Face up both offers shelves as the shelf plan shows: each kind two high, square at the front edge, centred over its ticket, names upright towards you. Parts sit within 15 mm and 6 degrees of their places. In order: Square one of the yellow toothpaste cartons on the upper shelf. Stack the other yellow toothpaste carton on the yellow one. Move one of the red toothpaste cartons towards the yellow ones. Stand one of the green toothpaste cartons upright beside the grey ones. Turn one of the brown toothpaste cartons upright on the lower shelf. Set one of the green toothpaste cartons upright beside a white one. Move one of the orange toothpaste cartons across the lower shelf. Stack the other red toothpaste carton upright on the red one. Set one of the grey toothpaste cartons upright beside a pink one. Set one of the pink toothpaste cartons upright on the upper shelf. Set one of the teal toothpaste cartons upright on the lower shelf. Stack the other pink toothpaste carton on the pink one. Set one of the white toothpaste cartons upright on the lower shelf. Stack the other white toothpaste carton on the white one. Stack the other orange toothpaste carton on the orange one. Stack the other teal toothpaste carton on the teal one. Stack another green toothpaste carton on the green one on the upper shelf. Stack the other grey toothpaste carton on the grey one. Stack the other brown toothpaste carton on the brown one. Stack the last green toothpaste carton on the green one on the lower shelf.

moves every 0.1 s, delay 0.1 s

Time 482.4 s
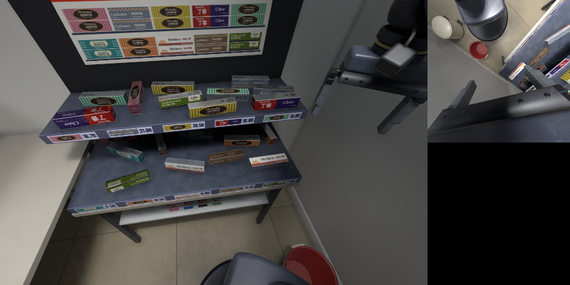C546 R570557322500600500409500542110e551525244 E526547

hold
R495505504501500499500
R488512510504500498500
R478522518507500497500
R469530525509500496500
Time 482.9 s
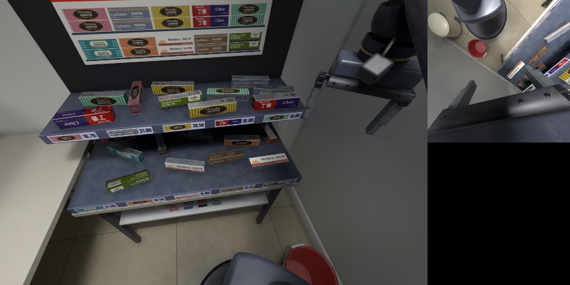C546 R568560324501600502409500542110e551525243 E526547

R464535530510500495500
R461538532511500495500
R460538532512500496500
R461537532512500496500
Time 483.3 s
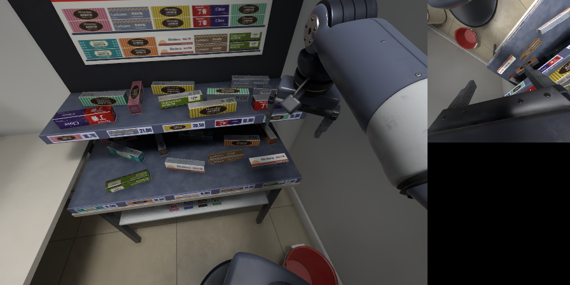C546 R551577338510598518410501543110e552525243 E526547

R465533529511500496500
R471528524509499496500
R478522518507499497500
R485515513505500499500
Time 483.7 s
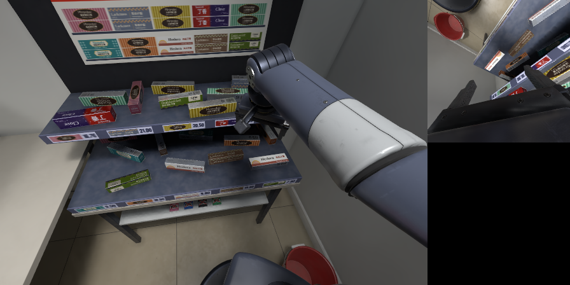C546 R536591349516593532409501542110e550525249 E526547

R491508507503500500500
hold
hold
hold
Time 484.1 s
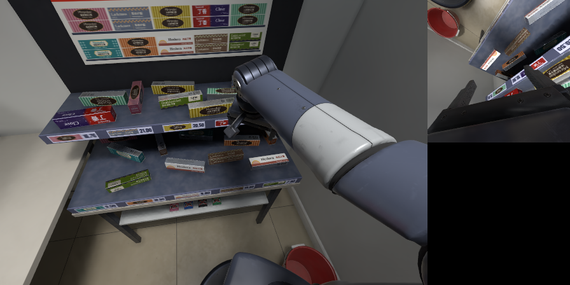C546 R533594352516592535409500543110e549526253 E526547

hold
hold
R502499499
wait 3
R501498500
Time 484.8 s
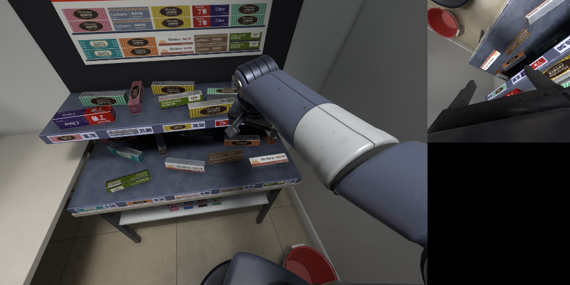C546 R533594352516592535409500542110e549526252 E526547

R501492500e500492500
R501484499e500483500
R500477499e500478499
R500473499e500479499
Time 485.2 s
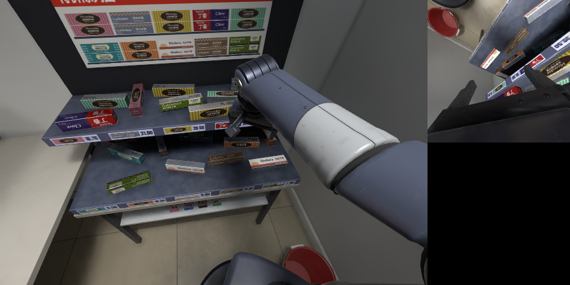C546 R533593352516592535409500542110e549526252 E526547

R501475499e500479499
R501478499e500480500
R501480500e500480500
R501480500e500480500
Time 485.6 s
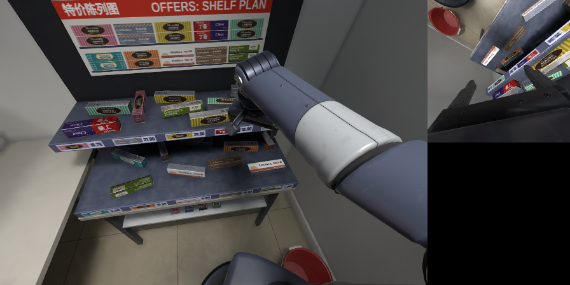C546 R533592352516592535409500542110e549527252 E526547

R501481499e500480500
R501480499e500479500
R501484499e500479501
R501491500e500485501
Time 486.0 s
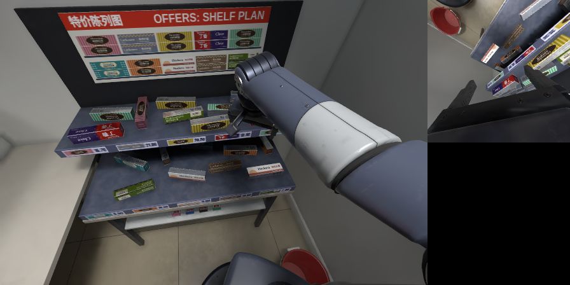C546 R533592352516592535409500542110e549527252 E526547

hold
hold
hold
hold
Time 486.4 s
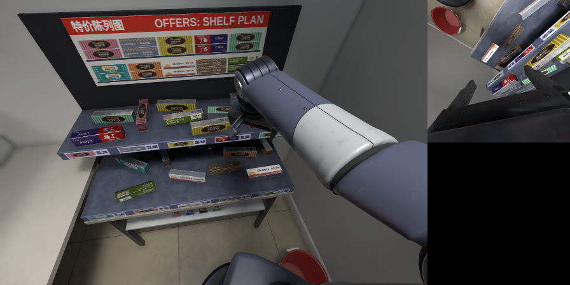C546 R533594352516592535409500542110e549526252 E526547

hold
B501503504
B505510514
B510520527
R499500501 B514529540
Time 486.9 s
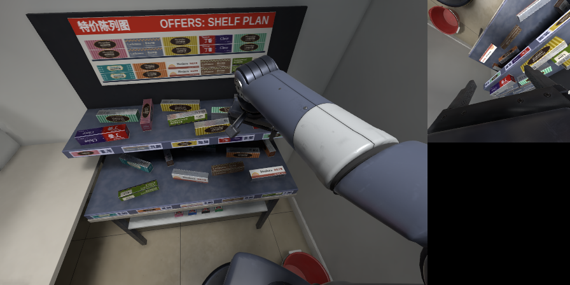C546 R533594352516592535409499542110e550526252 E526547

B518538551
B521545560
B523551568
B524554573
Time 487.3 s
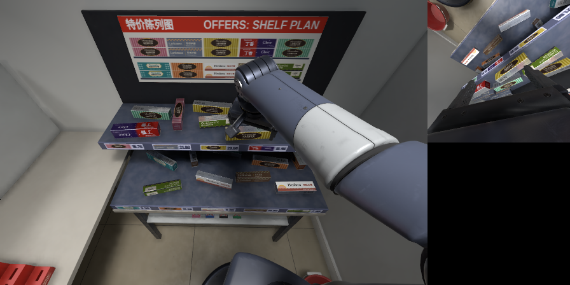C546 R533594352516592535409500542110e551526250 E526547

B524556576
B523554574
B523552570
B521546563
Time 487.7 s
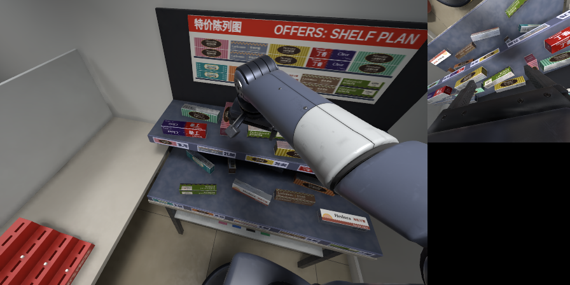C546 R533594352516592535409500542110e552526249 E526547

B519541556
B515533545
B511524533
B507513519
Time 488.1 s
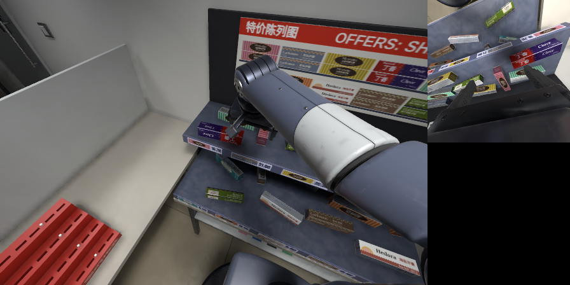C546 R533594352516592535409500543110e551526250 E526547

hold
hold
hold
R499500500
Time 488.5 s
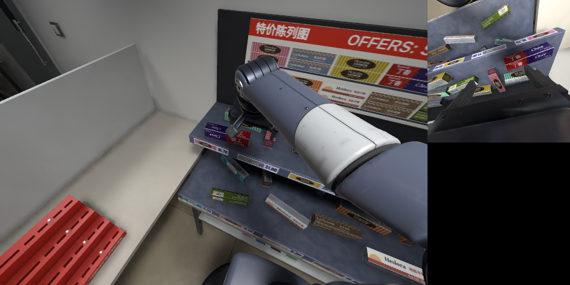C546 R533594352516592535409500543110e549526252 E526547

hold
hold
E499500
E486499
E458498
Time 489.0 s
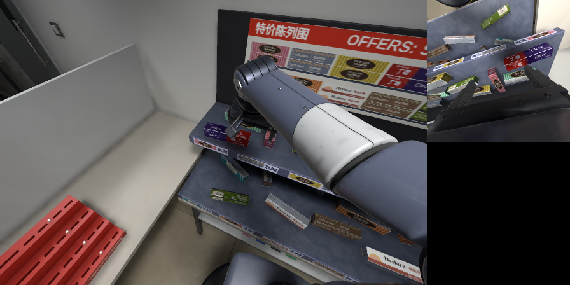C546 R533594352516592535409500542110e549526253 E525547

E425497
E399496
E391495
E403496
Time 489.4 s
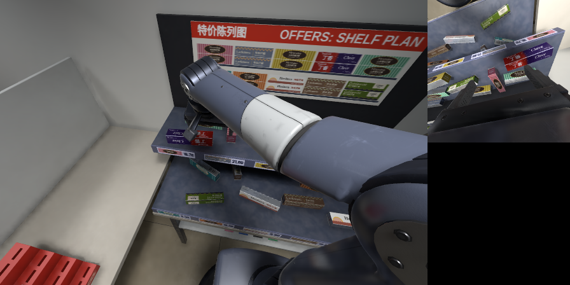C546 R502594355507592538402500518110e543526263 E511547

E433497
hold
hold
hold
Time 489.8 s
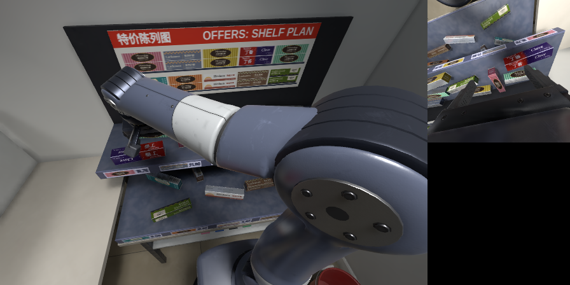C545 R460594347493592538401500483110e531526274 E491546

hold
hold
hold
R502510495
R502521489
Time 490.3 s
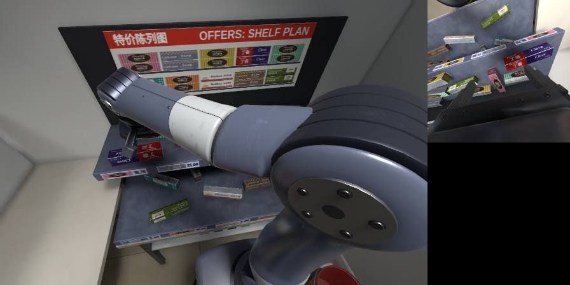C545 R459595346493592538402500482110e530526275 E490546

R502533483
R503542479
R503548476
R504552474501500500500
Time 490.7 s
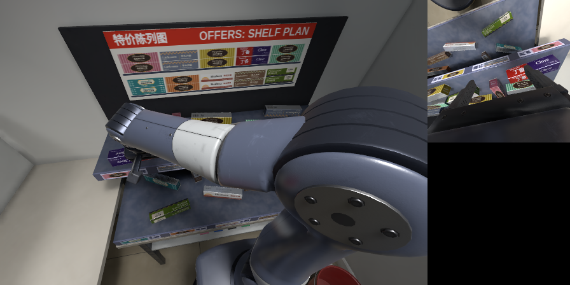C545 R460608340493592538402500482110e530526274 E490546

R503552474
R503551475500500501500
R503551475
R503546476
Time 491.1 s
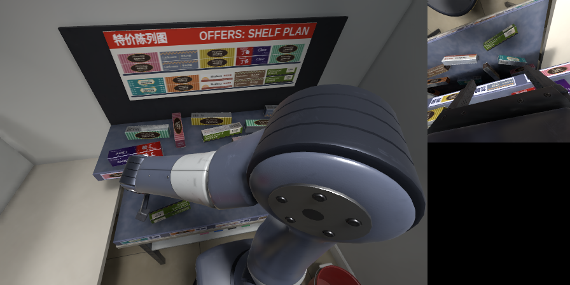C545 R461634328493592539402500483110e525527276 E490546

R503539480
R503532484
R502523489
R502516492
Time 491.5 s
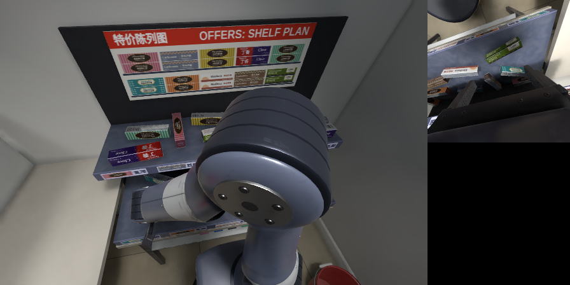C545 R462649320493592540402500483110e515529278 E490546

R502508496
R501502499
hold
hold
R514500503
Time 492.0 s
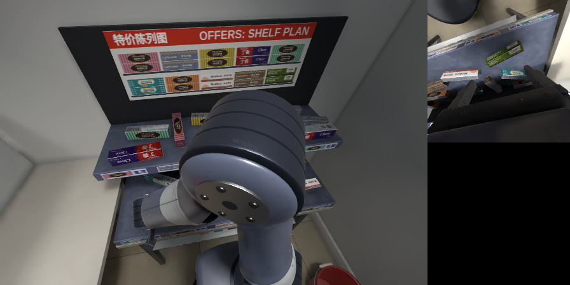C545 R462653318493592539402500483110e511530279 E490546

R530500506500499501500
R546501509499498501500
R556502511498498501500
R561501512497499501500
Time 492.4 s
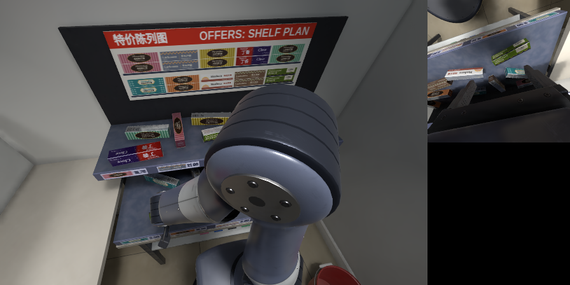C545 R474654321491592539402499481110e519528279 E490546

R562501512497499500500
R558501512498499499500
R552500511498500498500
R549499510498500497500
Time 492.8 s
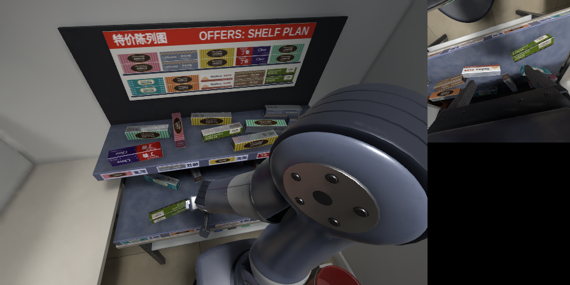C545 R499655326490593534402497479110e532526275 E490546

R547499510498500497500
R547499510499501497500
R550499510500501497500
R551499510500501497500
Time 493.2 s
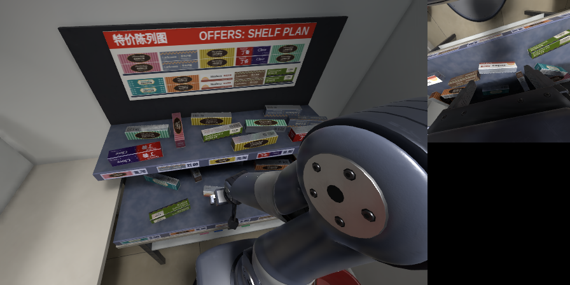C545 R516655329492594532402499479110e536526272 E490546

R551500509501501497500
R549500508502501497500
R549500508502501498500
R549501507502501499500
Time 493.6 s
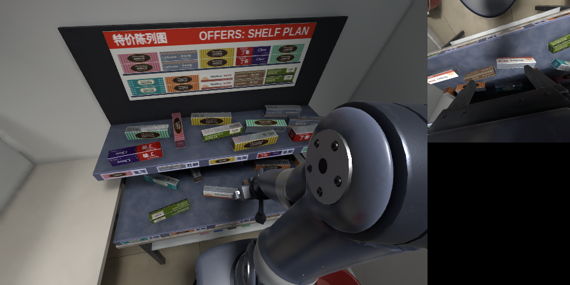C545 R540654334496594534402502480110e537526273 E490546

R553501508503501499500
R556500508503501500500
R559499508502501502500
R555498507502501502500
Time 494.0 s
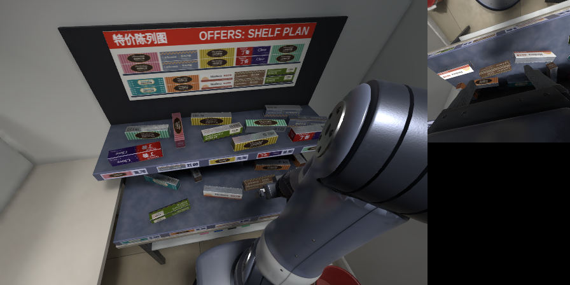C545 R562654337496593537402503482110e543527280 E490546

R547498506502500502500
R534499504
R524499503500500501500
R512499502
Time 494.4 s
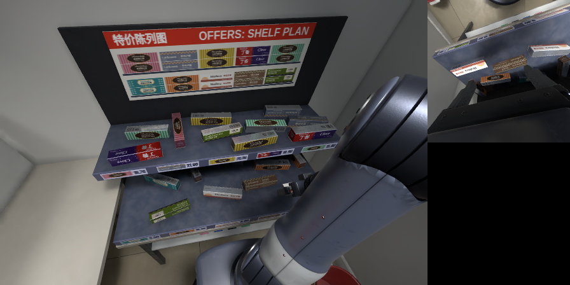C545 R581653340493591540402500482110e553529286 E490546

hold
hold
hold
hold
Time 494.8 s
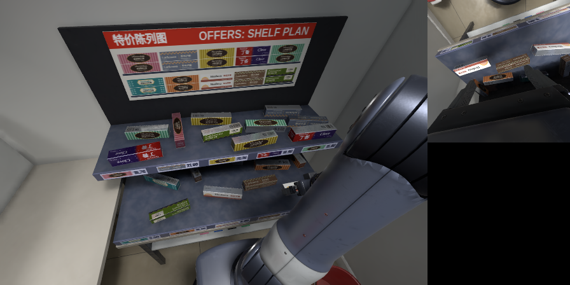C545 R585653340492591540402500482110e555529286 E490546

hold
R498500500
hold
hold
hold
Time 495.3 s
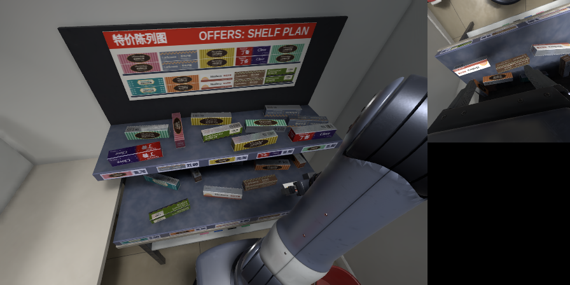C545 R585653340492592540402500482110e555529286 E490546

R500489504
R499477509
R499464515
R499455519
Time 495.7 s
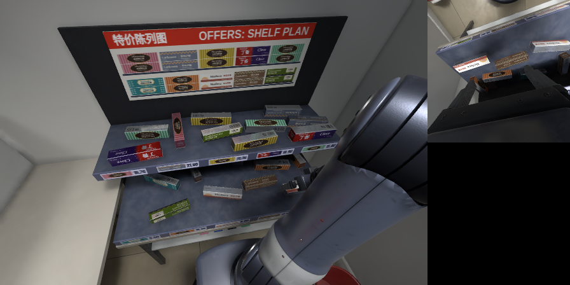C545 R584647343492592540402500482110e551528284 E490546

R499448521
R498446522
R498445523500500500500
R498445523499500500500
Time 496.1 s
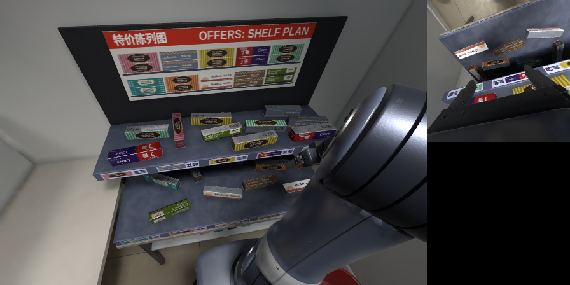C545 R584624352493592539402500482110e542526276 E490546

R499447521
R499450521
R499457518
R499465515
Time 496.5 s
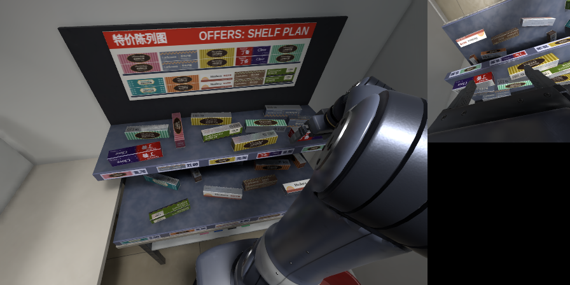C545 R583604360493592538402500482110e539526273 E490546

R500475510
R500483507500500500500
R500492504
R500497502
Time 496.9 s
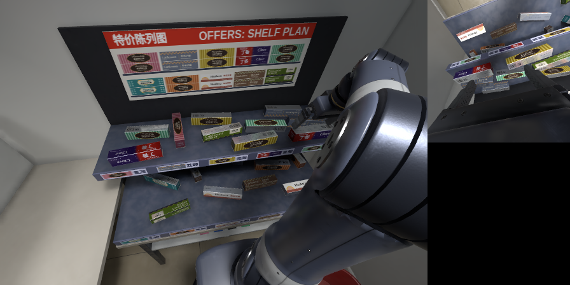C545 R583592365493592538402500482110e539526274 E490546

hold
hold
R494504503499492497460
R486509508497484493460
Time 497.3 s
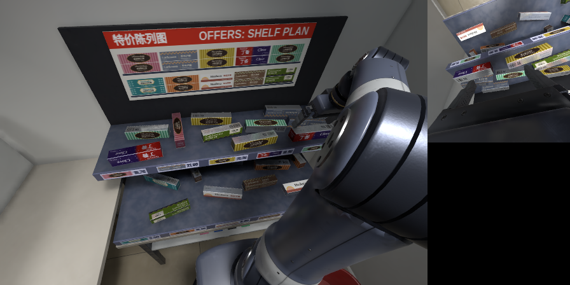C545 R582591366493592538402501481110e539526274 E490546

R479513513495475490460
R475516516494468488465
R471518517493463488500
R469519518492461488500
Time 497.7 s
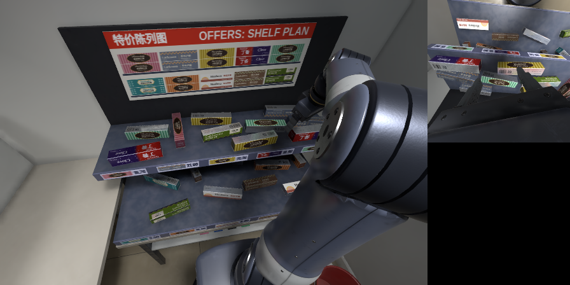C545 R573597371494596528419512443075e541526279 E490546

R468521519492459489500
R469521519492459491500
R469520518492460493500
R470519518492461494500
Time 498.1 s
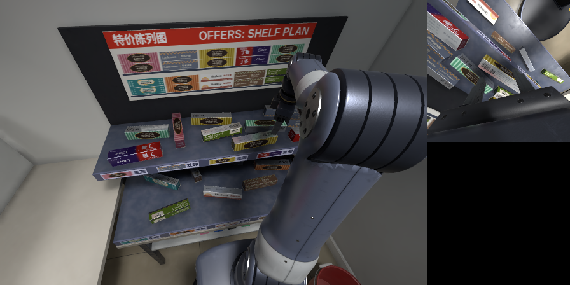C545 R560605378497599515463512408063e542528290 E490546

R473519516492464496500
R478518514493470498500
R486518509496480499500
R492518504498489500500
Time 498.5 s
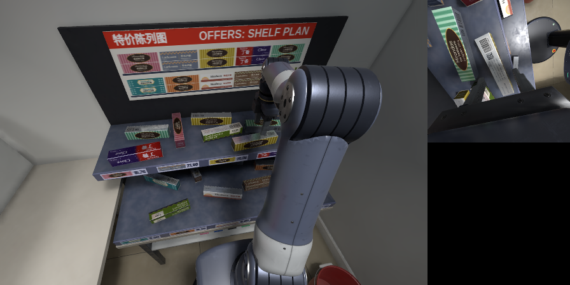C545 R548615386500600501520501402063e540533304 E490546

R496511500
R499503500500499500500
hold
R501500499
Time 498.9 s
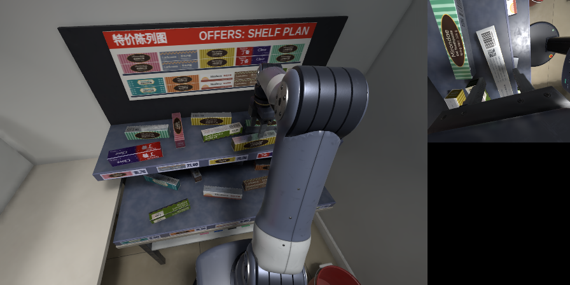C545 R546619387500600499527499404063e540534307 E490546

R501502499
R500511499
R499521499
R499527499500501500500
